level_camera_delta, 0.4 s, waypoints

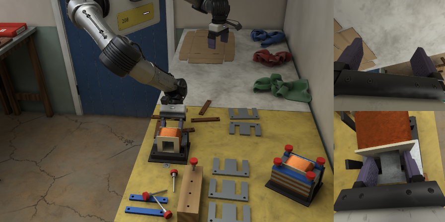R -14 737 1008, -12 67 -73, -99 1 16, 50. L 226 614 1570, 0 100 0, -67 0 -74, 94. Base. Camera 793, -2 54 84, 100 4 0

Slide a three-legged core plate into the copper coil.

R505501530550500492500 L500500500 B500500500
